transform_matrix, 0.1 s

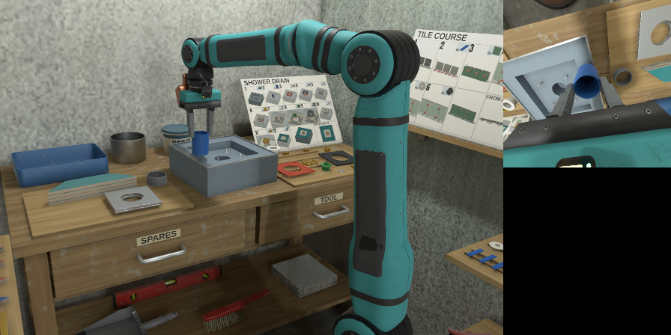R 665 134 176, 0 0 -100, 0 100 0, 48. Camera -466 682 517, 79 -51 -34, -53 -85 3
matrix: -1.000 0.000 -0.004 0.665 0.000 1.000 0.004 0.134 0.004 0.004 -1.000 0.176; gripper: 0.048

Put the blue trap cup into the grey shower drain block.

matrix: -1.000 -0.001 0.004 0.696 -0.001 1.000 0.003 0.070 -0.004 0.003 -1.000 0.175; gripper: 0.039
